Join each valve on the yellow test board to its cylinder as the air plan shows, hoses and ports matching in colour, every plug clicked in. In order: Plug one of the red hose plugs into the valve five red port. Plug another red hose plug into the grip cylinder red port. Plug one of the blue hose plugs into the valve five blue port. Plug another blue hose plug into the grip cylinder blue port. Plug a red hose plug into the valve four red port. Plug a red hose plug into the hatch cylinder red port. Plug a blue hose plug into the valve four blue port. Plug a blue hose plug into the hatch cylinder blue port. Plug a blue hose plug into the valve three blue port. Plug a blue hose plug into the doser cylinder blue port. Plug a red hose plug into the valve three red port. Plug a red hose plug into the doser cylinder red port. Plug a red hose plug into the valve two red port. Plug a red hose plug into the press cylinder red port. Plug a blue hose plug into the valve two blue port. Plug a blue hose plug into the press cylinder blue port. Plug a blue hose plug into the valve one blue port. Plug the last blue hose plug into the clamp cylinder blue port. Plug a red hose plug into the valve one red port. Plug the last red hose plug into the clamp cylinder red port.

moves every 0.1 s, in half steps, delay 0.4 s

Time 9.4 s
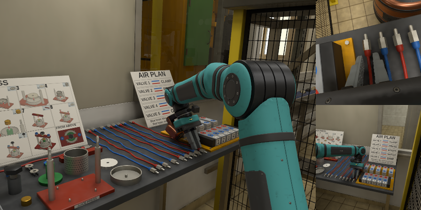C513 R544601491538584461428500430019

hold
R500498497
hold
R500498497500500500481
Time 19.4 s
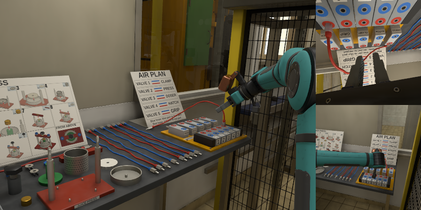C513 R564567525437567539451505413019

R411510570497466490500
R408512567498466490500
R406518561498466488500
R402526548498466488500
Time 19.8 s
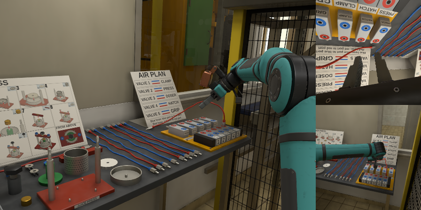C513 R546567534436574522473505404025

R400536534497466488500
R398546522496466490500
R399550515496466490500
R407550512497470490500
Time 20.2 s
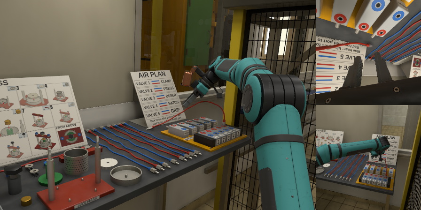C513 R529570546439579507495505400025

R420546508499474492500
R440544504499480494500
R463542501499488496500
R484530500499494498500
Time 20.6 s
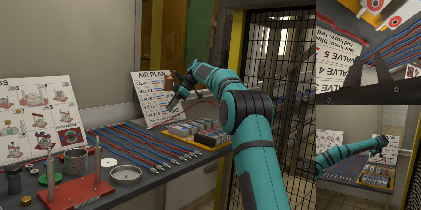C513 R510579551446584492517502402025

R494514498
hold
hold
hold
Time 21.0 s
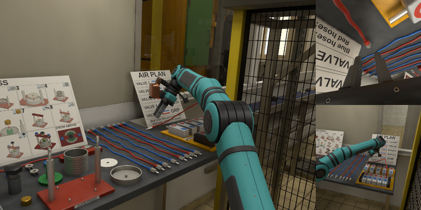C513 R499588553451586485528500404025

R499512498499504502500
R495528494499510504500
R495538494500512506500
R495536495501512504500
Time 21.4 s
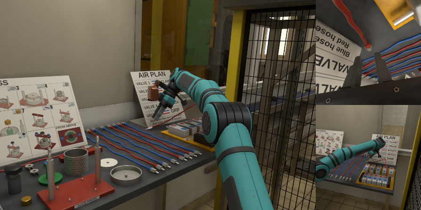C513 R499590553451586485529500404025

R497528495501510504500
R497522495
R499512496500504502500
hold
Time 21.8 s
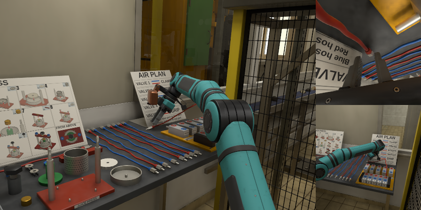C513 R498596552447584488523500403025

hold
hold
R500496498500500500475
hold
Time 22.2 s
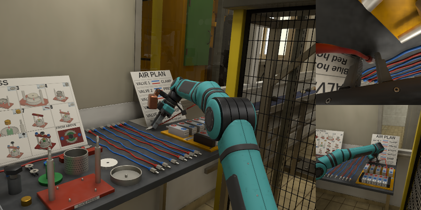C513 R497600552446583489520500402025

hold
hold
hold
hold
R502472498501500494500
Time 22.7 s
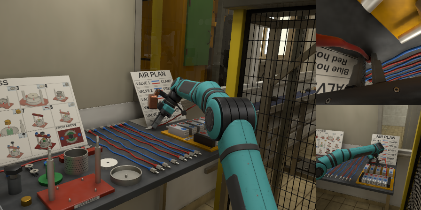C513 R498600552446583489520500402012

R508448500503502486500
R524432505505504476500
R539434508506504469500
R552442514505504462500
R556448516505506458500
R560454517505506458500
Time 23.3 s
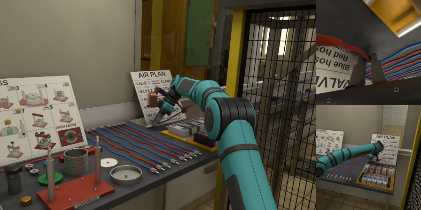C513 R498594552450586490519500402012

R560452516505506456500
R562452516507506456500
R560454517506506456500
R560454516506506456500
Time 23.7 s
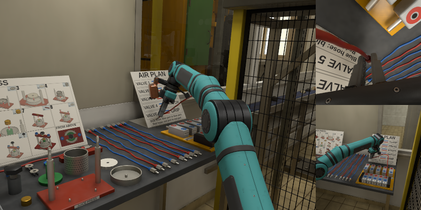C513 R508584555472596495515499401012

R556456517507506457500
R551462514514506461500
R548468507521504466500
R552472503521502466500
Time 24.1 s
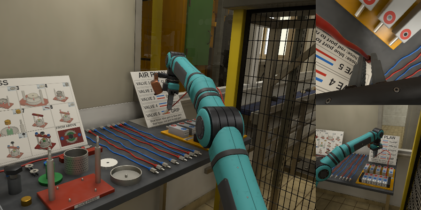C513 R519576559498600499511499401012

R556482505513502463500
R553500511499506462500
R549510508489510463500
R552520504489512463500
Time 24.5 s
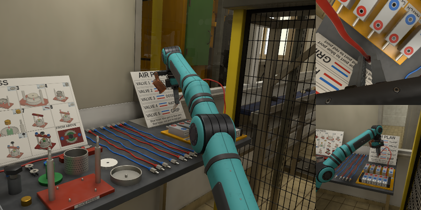C513 R529569562522597508508506401012

R558524500496510462500
R560524495502508462500
R554524496505504466500
R542534499504502476500
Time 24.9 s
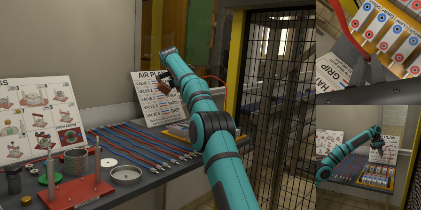C513 R538569564544590506506504400012

R532536498502500484500
R520524498
hold
R502498496
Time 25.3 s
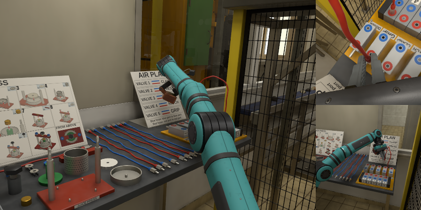C513 R549574564563577504501504400012

hold
hold
R500504496
R500512496498500502500
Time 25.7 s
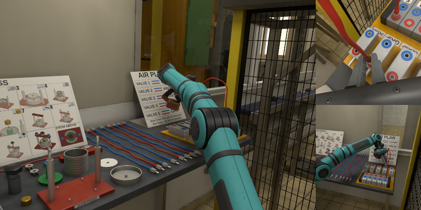C513 R552579564567574504502504400012

R500510496
R500506498
R500508498
R500512498
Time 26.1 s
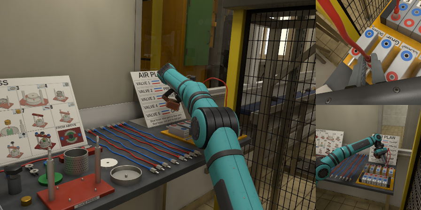C513 R552580564567574504502504400012

R500510496
hold
hold
R500502498500502502500
